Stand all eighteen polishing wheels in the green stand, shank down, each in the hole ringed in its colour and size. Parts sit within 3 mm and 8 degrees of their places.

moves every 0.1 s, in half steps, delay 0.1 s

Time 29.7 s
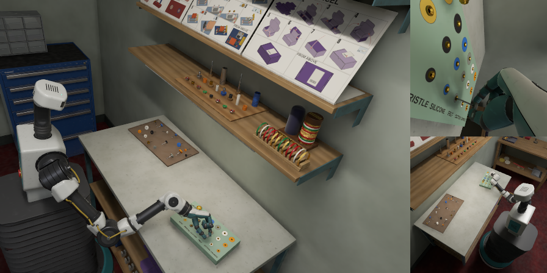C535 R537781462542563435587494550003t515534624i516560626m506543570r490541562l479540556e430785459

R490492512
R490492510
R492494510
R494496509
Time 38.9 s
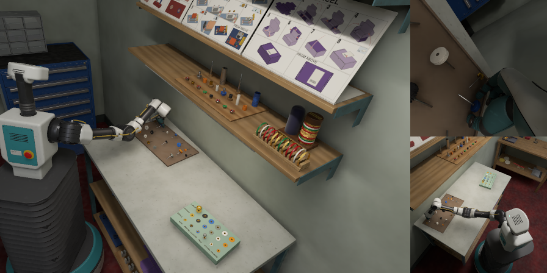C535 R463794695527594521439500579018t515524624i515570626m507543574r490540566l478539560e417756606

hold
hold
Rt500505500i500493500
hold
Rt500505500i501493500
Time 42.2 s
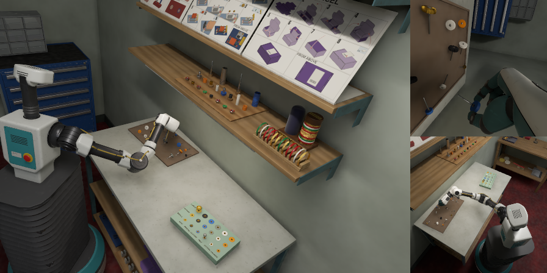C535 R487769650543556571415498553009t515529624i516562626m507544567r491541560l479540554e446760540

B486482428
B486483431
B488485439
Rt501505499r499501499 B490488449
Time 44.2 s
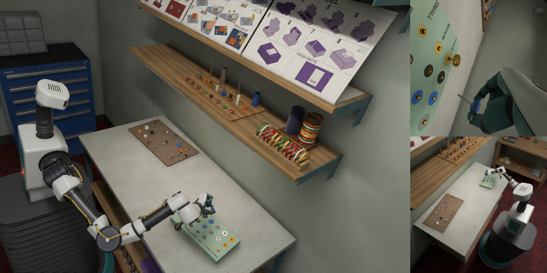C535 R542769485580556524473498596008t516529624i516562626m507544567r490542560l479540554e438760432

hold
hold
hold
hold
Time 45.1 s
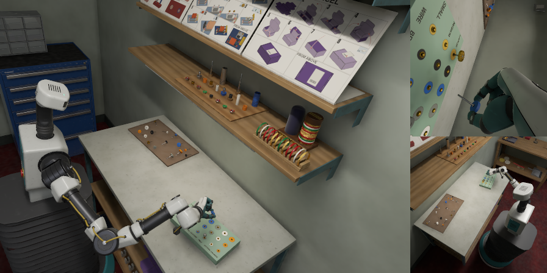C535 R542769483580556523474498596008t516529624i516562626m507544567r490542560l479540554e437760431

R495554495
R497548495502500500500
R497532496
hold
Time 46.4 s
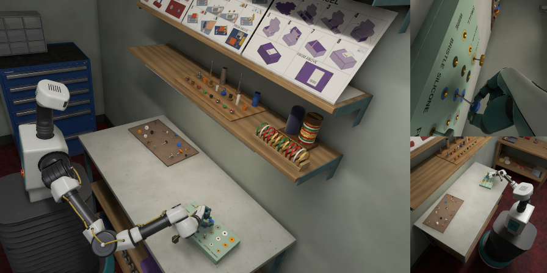C535 R542783482580556524474497596008t516529624i516562626m507544567r490542560l479540554e434764431

R494496499
R490494500
R487490498
R485490497
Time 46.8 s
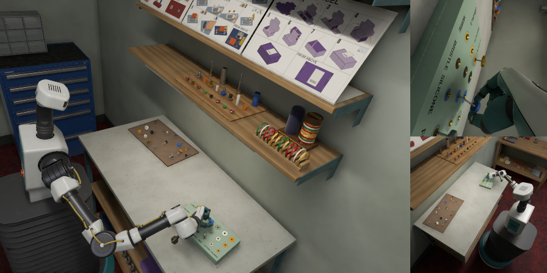C535 R541783482580555524474497596008t515529624i516562626m507544567r490542560l479540554e434763429

R485490497t503505499
R485490497
R485492497
R487492496
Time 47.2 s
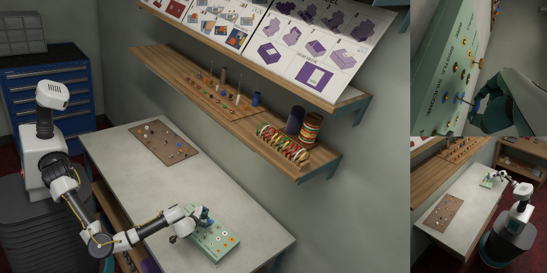C535 R539782481580556523474497596009t516529624i516562626m507544567r490542560l479540554e432761426

R485492499
R485492499
R485494499
R487494498
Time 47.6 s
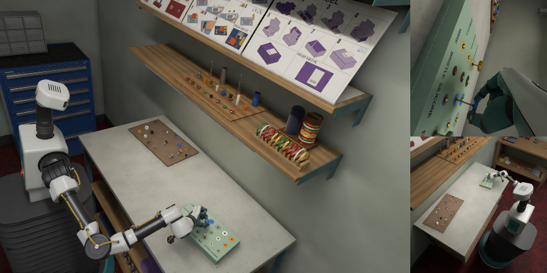C535 R537781481580556524474497596009t517529624i516562626m507544567r490542560l479540554e430759422

R492496500
R494500501t499505499
R496504501
R496508501
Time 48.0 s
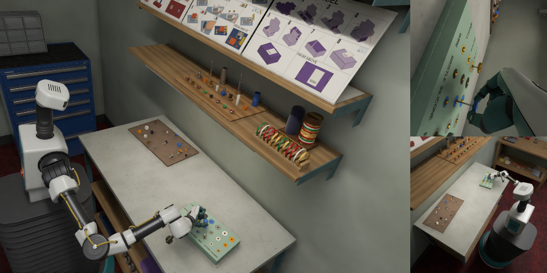C535 R536781480580556524474497596008t516529624i516562626m507544567r490542560l479540554e430758421

R498510500
R498510500
R498508500
R496508501
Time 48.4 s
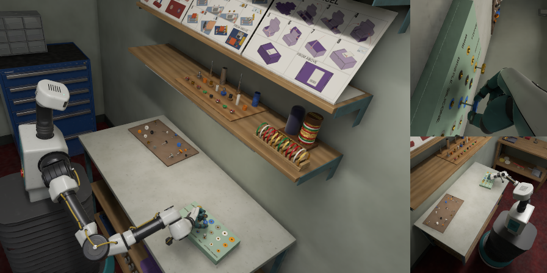C535 R536784480580556524474497596008t516529624i516562626m507544567r490542560l479540554e430759422

hold
R496500501
hold
hold
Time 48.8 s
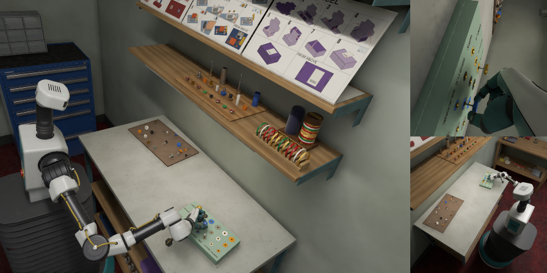C535 R536785480580556524474497596008t516529624i516562626m507544567r490542560l479540554e429760422

hold
Rt501504499
R498494500t500502500i500498500
R498492500t500499500i500501500
R498488500t500497500i500503500
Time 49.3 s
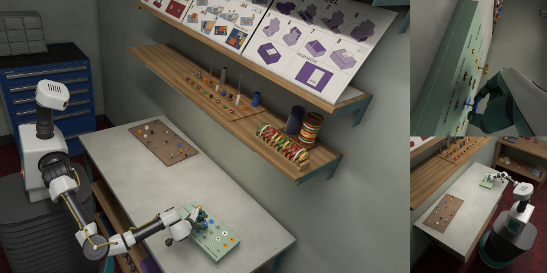C535 R536785480580556524474497596009t516529625i516562626m507544567r490542560l479540554e429760422

R499472496498502502500t500495500i500505500
R505456483499508506500t500494500i500507500m500500502r500500502l500500502
R521460443498522519500t499498500l500499502
R539476400495536534500m500500502l501498503
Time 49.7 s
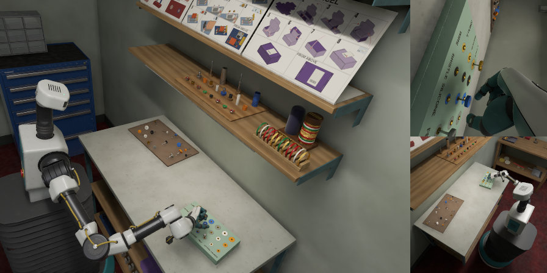C535 R538780476578560518480496598018t516523625i516569626m507544569r490542561l478540556e431756421

R550494376494546542500i499500500m499500505r500500502l501499503
R549504380494546542500r500500502
R537510409495536534500m500500502r500500502
R523508440496524521500i500500499m500500501r500500502l500500501
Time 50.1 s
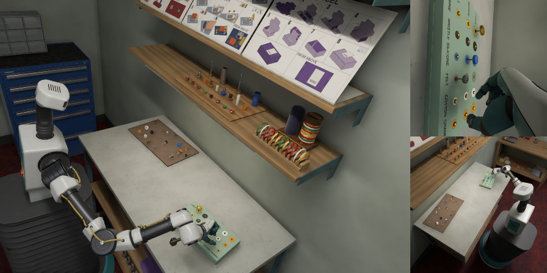C535 R547781452561579496508498600018t515524625i515570626m506543573r490542564l479539559e439756430

R509504472496512511500m500500501
Rr500499501
R496496501498502500500r500499501
hold
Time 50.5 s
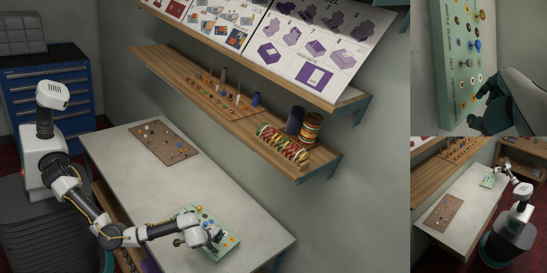C535 R548782448556582492514500599018t515524625i515570625m506543574r490541565l479538559e442755434

hold
R496496501
B500501503
B500504514
B500509529
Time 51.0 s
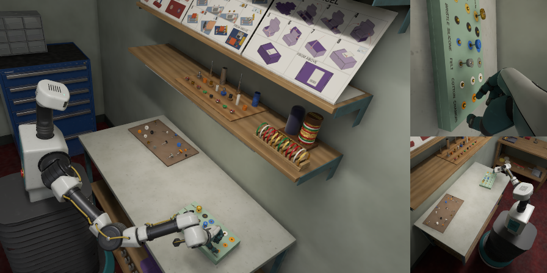C535 R548782450557582492513500599018t515524625i515570625m506543574r490540566l479538559e443755436

B499514544
B499518556
B499520566
B499521571
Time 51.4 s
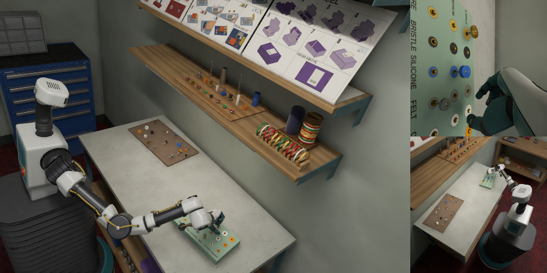C535 R551782484557582500499500600018t515524625i515570625m506543574r490540566l479538559e449756457

B498522574
B498522571
B499520564
B500517556
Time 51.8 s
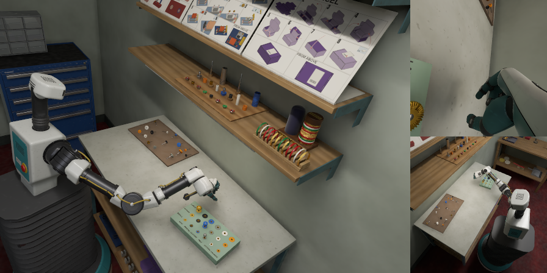C535 R547782535556582512479500598018t515524625i515570625m506543574r490540566l479538559e452755487

B500513543
B499509528
B500504514
B501502510
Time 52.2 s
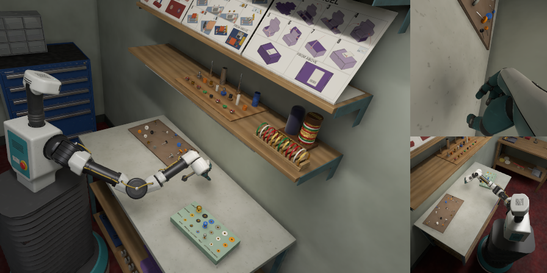C535 R540782561554582518468501595018t515524625i515570625m506543574r490540566l479538559e452755500

B503505519
B506509535
B508512549
B510515559
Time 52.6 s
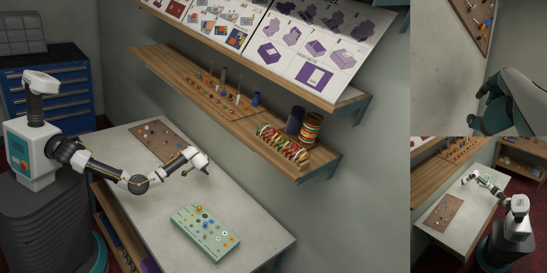C535 R535782580553582523460500592018t515524625i515570625m506543574r490540566l479538559e452756516

B511518567
B511519572
B511518573
B511517568
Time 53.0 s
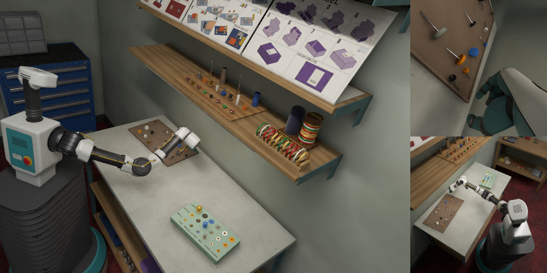C535 R516782628547582532443500582018t515524625i515570625m506543574r490540566l479538559e447756549

B510516562
B508513552
B506510539
B504506524
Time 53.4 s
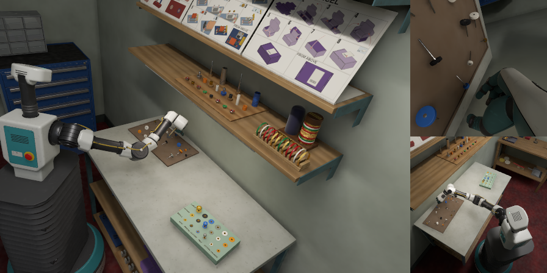C535 R492782665541582540430501571018t515524625i515570625m506543574r490540566l479538559e439755572

hold
hold
hold
hold
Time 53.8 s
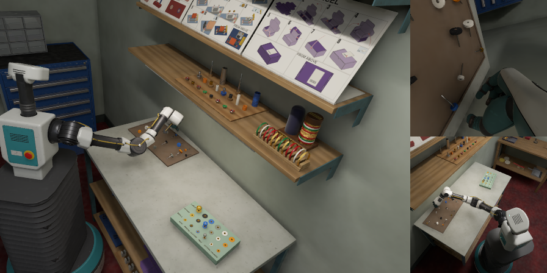C535 R488782670540582541428500569018t515524625i515570625m506543574r490540566l479538559e438755575

hold
R498516502t500501500i500501500
R504536501t500506499i500496500m500500499r500500499l500501499
R504552501t500503500i500497500m500500501r500500501l500501500
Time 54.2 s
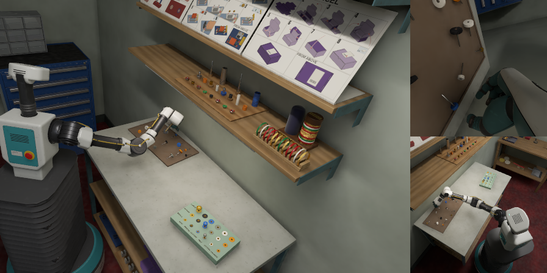C535 R488784670540582541428500569017t515525624i515570625m506543574r490540566l479538559e437756576

R502548500t500504500m500501500r500499500
R498536500t500499500m500500501r500500501
R498520498t500503499i500497499m500500499r500500499
R497506496t500498500i500499500m500500501r500501500
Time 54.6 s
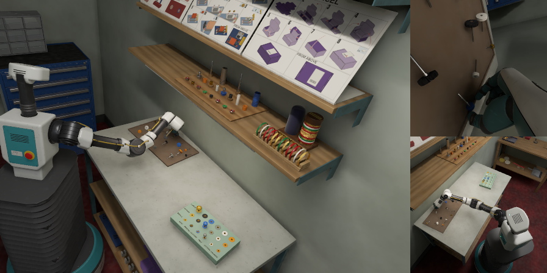C535 R489794671540582541428500569012t515528624i515568625m506543574r490540566l478539559e436759577

Rr500500501
Rm500500501r500500501
hold
hold
Rt500505500i500496500
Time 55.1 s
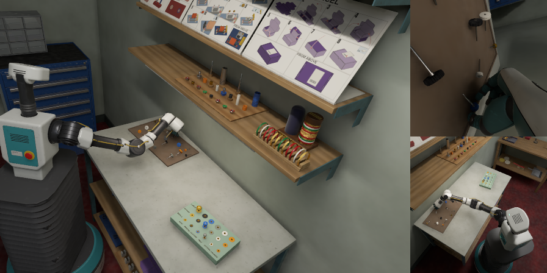C535 R489795670540582541428500569013t515527624i515567625m506543575r490540566l478539559e436759577

hold
Rt500505500i500496500
Rt500504500i500496500
Rt500504500i500496500
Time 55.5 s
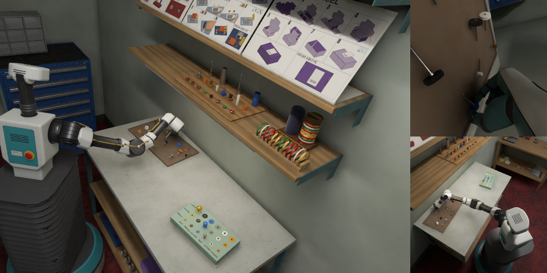C535 R489795670540582541428500569005t515532624i516562625m506543575r490540566l478539559e436759577

Rt500504500i500496500
Rt500501499i500498499m500500499r500500499
Rt500503499i500497499m500500498r500500498l501500499
R497488496t501505499i501495499m500500497r500500497l501500498
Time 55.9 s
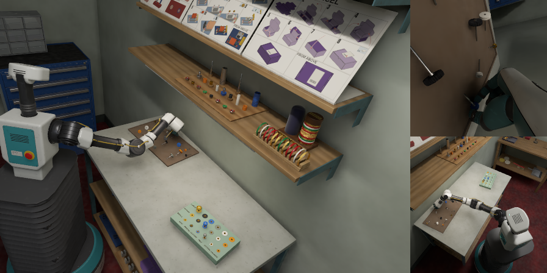C535 R489794670540582541428500569004t515533624i515561625m506543574r490540566l479539559e436759577

R496472493498502500500i501496499m500500497r500500497l500500497
R494462483492510502500m500500497
R492464469484520503500
R490472461480530504500
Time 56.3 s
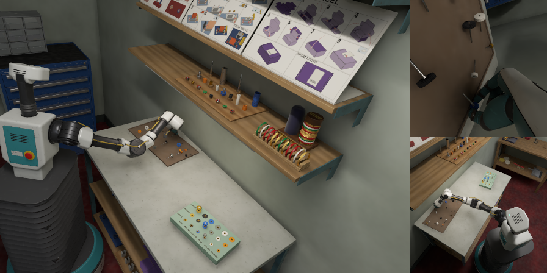C535 R489790668541584534432503573004t515534625i516561625m506544570r490540563l478539556e437758574

R491478457480534504500t500504499i500496499m500500499r500501499
R491484455480538504500
R492486453480540502500
R492488453482542502500
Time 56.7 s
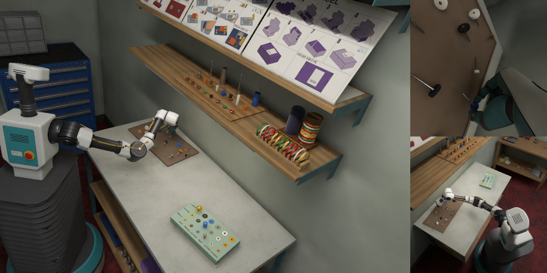C535 R488787658545589512452513587004t515534625i515561625m507544570r490541562l478539556e440758567

R492488453484544499500
R491492455485548497500
R491494455487550495500
R491494455489552494500
